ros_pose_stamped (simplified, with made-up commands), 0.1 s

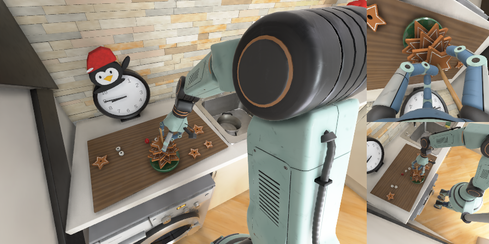R 438 21 1047, 9 32 -94, 27 91 33, 57, tips 0 13 127, 42 23 147, -42 23 147. Base. Camera 45 170 1539, 64 -36 -68, -49 -87 0
pose: {position: {x: 0.4377, y: 0.0210, z: 1.0466}, orientation: {x: 0.141, y: 0.976, z: 0.165, w: 0.022}}
gripper: {position: 0.0570}
thumb: {thumb_x: 0.0000, thumb_y: 0.0134, thumb_z: 0.1267}
index: {index_x: 0.0424, index_y: 0.0233, index_z: 0.1475}
middle: {middle_x: -0.0421, middle_y: 0.0227, middle_z: 0.1474}
base: {forward: 0.0000, left: 0.0000, turn_left: 0.000}

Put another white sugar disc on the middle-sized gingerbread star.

pose: {position: {x: 0.4378, y: 0.0210, z: 1.0466}, orientation: {x: 0.141, y: 0.976, z: 0.165, w: 0.022}}
gripper: {position: 0.0554}
thumb: {thumb_x: 0.0000, thumb_y: 0.0131, thumb_z: 0.1251}
index: {index_x: 0.0404, index_y: 0.0235, index_z: 0.1466}
middle: {middle_x: -0.0415, middle_y: 0.0228, middle_z: 0.1473}
base: {forward: 0.0001, left: -0.0001, turn_left: 0.000}
